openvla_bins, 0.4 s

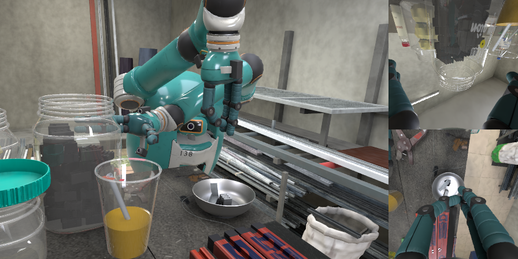R 54 -10 596, 1 92 39, 80 -24 55, 0, tips 0 4 138, 12 17 156, -12 15 157. L -178 7 607, -49 17 -86, 87 16 -47, 126, tips 0 101 126, 12 -102 129, -12 -102 129. Camera 300, 6 -97 -23

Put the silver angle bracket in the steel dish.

128 128 128 128 128 128 0 128 129 127 128 128 128 128 128 128 150 120 165 128 128 128 255 128 128 128 128 128 128 128 128 128
